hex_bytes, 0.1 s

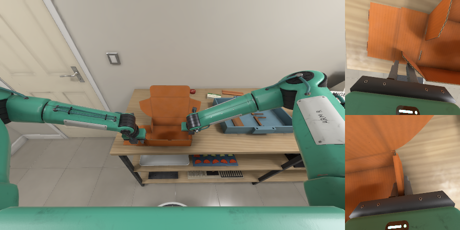R 108 610 456, 1 90 44, 100 0 0, 9. L -191 590 358, 3 98 18, 100 -4 0, 22. Base. Head 0 46. Camera 1493, 0 72 70, 100 0 0

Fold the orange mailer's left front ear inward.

800800800800800800FFF89B8688177937797F8CBD800800800800800
